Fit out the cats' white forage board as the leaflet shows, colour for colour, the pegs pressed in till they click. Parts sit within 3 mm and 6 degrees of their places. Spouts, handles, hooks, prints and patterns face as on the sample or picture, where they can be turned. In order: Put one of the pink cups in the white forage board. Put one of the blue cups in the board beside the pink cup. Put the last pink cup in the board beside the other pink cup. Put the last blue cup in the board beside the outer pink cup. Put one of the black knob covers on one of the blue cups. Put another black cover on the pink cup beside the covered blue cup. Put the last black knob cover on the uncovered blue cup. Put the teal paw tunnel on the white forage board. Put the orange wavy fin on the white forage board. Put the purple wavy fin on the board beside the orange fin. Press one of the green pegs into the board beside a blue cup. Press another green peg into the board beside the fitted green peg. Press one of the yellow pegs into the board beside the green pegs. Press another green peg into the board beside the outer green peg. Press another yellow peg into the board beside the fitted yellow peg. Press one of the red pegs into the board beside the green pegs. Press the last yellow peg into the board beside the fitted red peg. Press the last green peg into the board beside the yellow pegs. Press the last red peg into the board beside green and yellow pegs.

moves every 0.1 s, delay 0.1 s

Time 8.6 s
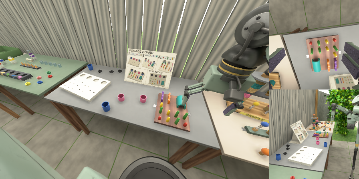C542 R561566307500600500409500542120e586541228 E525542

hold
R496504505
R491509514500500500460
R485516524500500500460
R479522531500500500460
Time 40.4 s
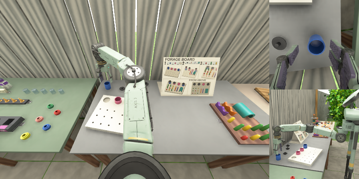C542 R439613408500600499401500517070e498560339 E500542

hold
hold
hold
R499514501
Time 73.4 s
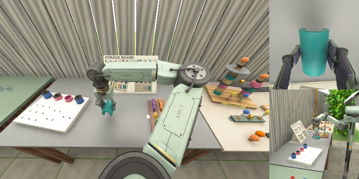C542 R456612339501600500401501510056e547547321 E500542

R448501494500501501500e453508526
R447501494500501501500
R448500494500501500500
R446500494500502500500
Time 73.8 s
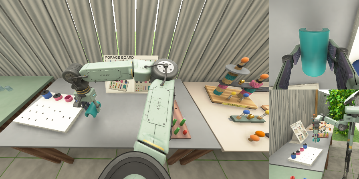C542 R433613336501600500401501512056e526549332 E500542

R447501494
R446500494501501501500
R447501495501501501500
R451504495500501501500
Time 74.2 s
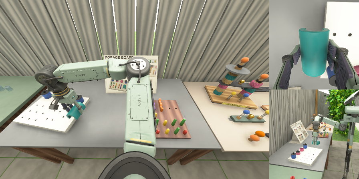C542 R409613333501600500401501515056e502549337 E500542

R455507495500501501500
R467512497501501501500
R481516499501501501500
R493511500
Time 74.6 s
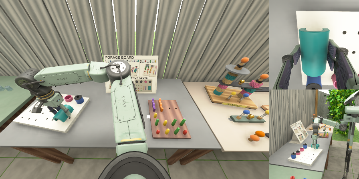C542 R392617331501600500401501516056e483552336 E500542

hold
hold
hold
hold
R500502501
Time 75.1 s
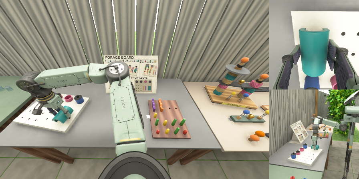C542 R391619331500600500401500517056e481554336 E500542

R500504501
R500508501
R500511500
R500513500
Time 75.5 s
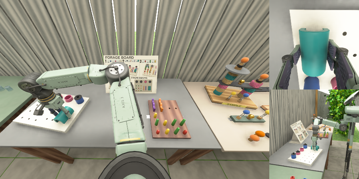C542 R391621331500600500401500517056e481555336 E500542

R500512500
R500509500
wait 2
R500504500
R500501500500500500511
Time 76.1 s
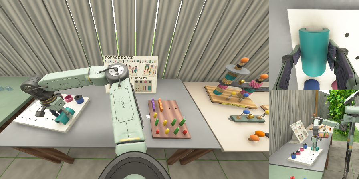C542 R391624331500600500401500516056e480556337 E500542

hold
hold
hold
R500497500
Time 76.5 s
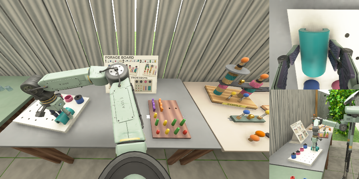C542 R391624331500600500401500516067e481556337 E500542

R500485500
R501472501
R508461501
R517458503500499500462
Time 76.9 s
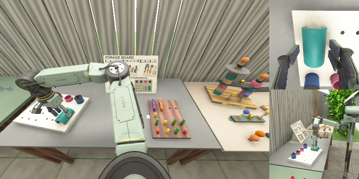C542 R392616331500600500401500516067e481553336 E500542

R533469505
R547487507499499500500
R555497509499498499500
R556501509500498499500
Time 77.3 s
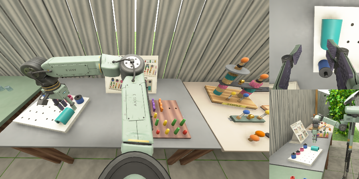C542 R407604334499600500401499515053e495547336 E500542

R557503509500498499500
R556504508
R556504508499499499500
R556503509499498500500
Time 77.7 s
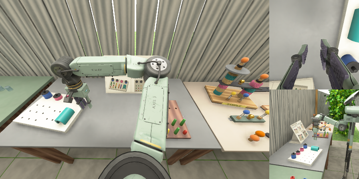C542 R432605338500600500401500512029e519547334 E500542

R556503509e551505480
R555503508500498499500
R556503508500498499500
R555503509
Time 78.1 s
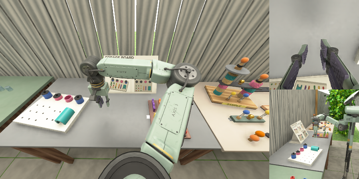C542 R456607342500600500400500509029e542550325 E500542

R556503509500498499500
R556503509500498499500
R554502508
R556502508499498499500
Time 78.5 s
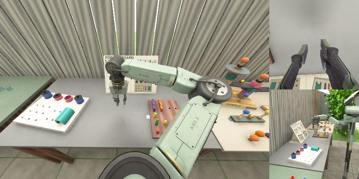C542 R481608346500600500400500507029e561555312 E500542

R555503508
R554503509500498499500
R554502509
R554502509500499500500
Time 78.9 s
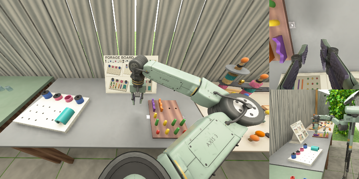C542 R505609350500600500400500504029e575560297 E500542

R554503509500498500500
R555503508500498499500
R554505508
R548508507500499499500
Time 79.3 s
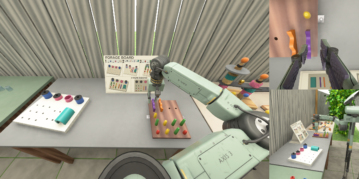C542 R529610354500600500400500502029e582565284 E500542

R535512506
R523514504501499499500
R510510502
hold
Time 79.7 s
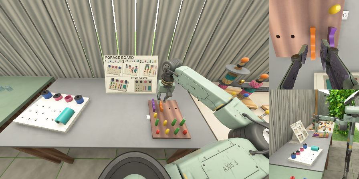C542 R543615356500600500400500500029e585569278 E500542

R500500500500500500500
hold
R499502501
R499514501
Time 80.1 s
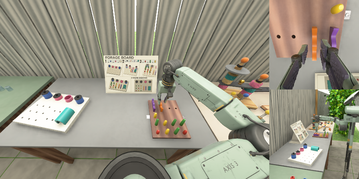C542 R543616356500600500400500500029e585569277 E500542

R499526501
R500526500
R500519500500500500471
R500510500
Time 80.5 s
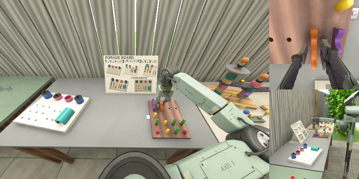C542 R543625356500600500400500500029e585574277 E500542

hold
hold
R500500500
hold
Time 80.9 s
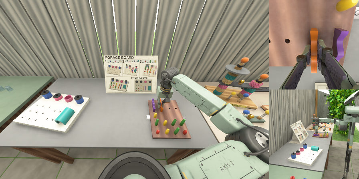C542 R543627356500600500400500500012e585575277 E500542

hold
hold
hold
R499487500
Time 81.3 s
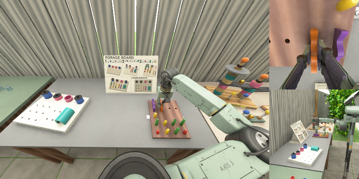C542 R543627356500600500400500500012e585575277 E500542

R498473500
R489466499
R476467497
R462477496500501500500
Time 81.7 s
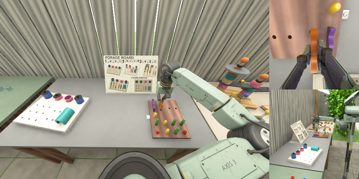C542 R540615356500600500400500500012e585570278 E500542

R452490495
R447497495500501500500
R447498495499502500500
R446499494
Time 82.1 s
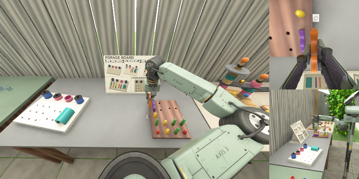C542 R519611354501600500400501502012e581564287 E500542

R447500495500501501500
R447499495501501501500
R446499494500502501500
R446499494
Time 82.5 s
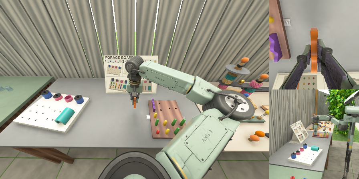C542 R495610351501600500400501504012e572561301 E500542

R447499495500501500500
R448499495500501500500
R446499494500502501500
R447499495
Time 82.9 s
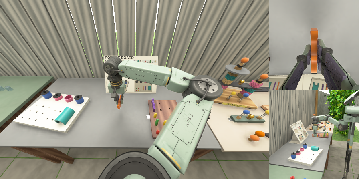C542 R472610348501600500400501506012e558557316 E500542

R448499495500501501500
R447499495
R448499495501501500500
R447498494501502501500
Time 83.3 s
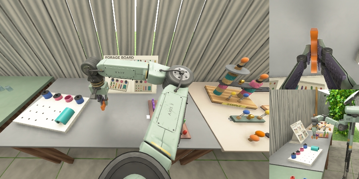C542 R448610346501600499400501508012e539554328 E500542

R448499495500502501500
R448499495
R446499495500501500500
R447499495501502501500
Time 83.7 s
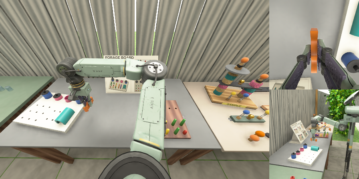C542 R425609343501600499401501510012e517552336 E500542

R449499495
R447499494501501501500
R447499494500501500500
R447499495500502500500
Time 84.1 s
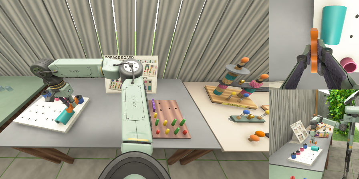C542 R402609340501600500401501513012e494552337 E500542

R447499495
R448500495501501501500
R449502495501501501500
R452510496501501501500
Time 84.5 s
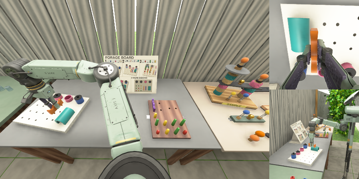C542 R378608337501600499401501515012e470553333 E500542

R459519497501501501500
R474524498500501501500
R489523500
R498515502
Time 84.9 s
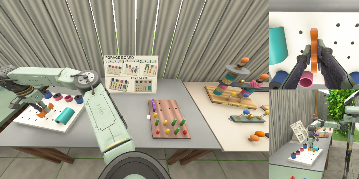C542 R363616335501600500401501516012e453559326 E500542

hold
hold
hold
R500501500
R500504499500501500500
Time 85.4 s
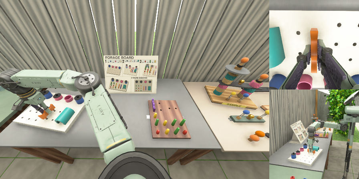C542 R363619336500600500401500516012e453561327 E500542

R500508499
R500511500
R500513500
R500512500
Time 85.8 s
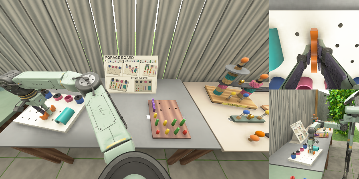C542 R363622336500600500402500517012e453562327 E500542

R500509500
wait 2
R500503500
R500501500500500500511
R500500500
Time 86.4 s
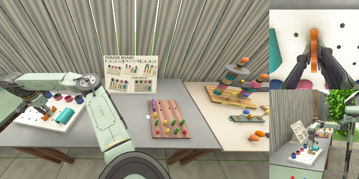C542 R363624336500600500402500517012e453563328 E500542

hold
hold
R500497500
R500486500
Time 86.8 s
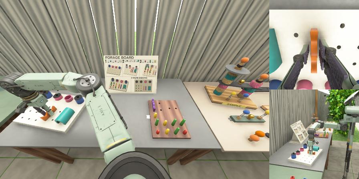C542 R363624336500600500402500517023e453563327 E500542

R502473500500500500506
R512463501500499500500
R525461503
R539473505500498499500
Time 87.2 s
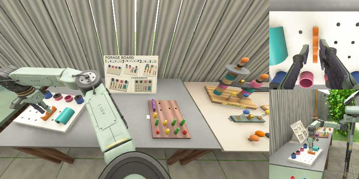C542 R365613336500600500401500517027e455558328 E500542

R550487506500498499500
R555497506
R556501506499499500500
R556502506499498499500e556493508
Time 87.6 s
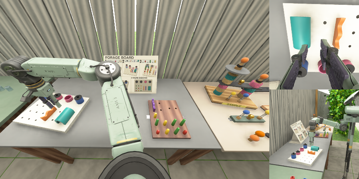C542 R385606338500600501401500515029e475552334 E500542

R555503506499498499500e553495504
R557503507
R556502506499498499500
R556502506
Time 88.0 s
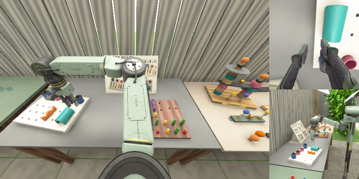C542 R410606341500600500401500512029e500550337 E500542

R556503506500498500500
R555503506
R556502507499499499500
R556502507499498499500
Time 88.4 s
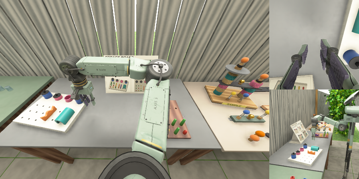C542 R434607344499600501400499510029e524551333 E500542

R557503506
R555502506500498499500
R555502506
R555502506499499499500
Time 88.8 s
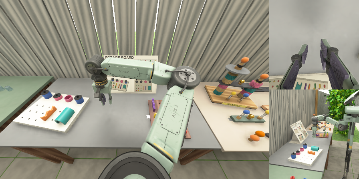C542 R459608347500600501400500507029e546554324 E500542

R556502507499498500500
R556502507
R555502506500499499500
R555502506500498499500
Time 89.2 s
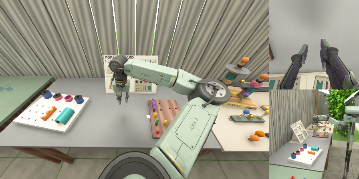C542 R483609350499600500400499505029e564558311 E500542

R556502507
R556502507500499499500
R554502506500499499500
R552504506500498499500
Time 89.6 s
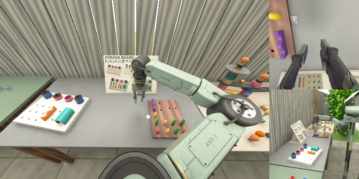C542 R508610353499600500400499502029e576563296 E500542

R549507505
R536512504500499499500
R523514503
R511510501
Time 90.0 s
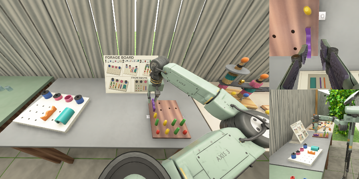C542 R528613356500600500400500500029e582567285 E500542

hold
R499500500
hold
R499502500
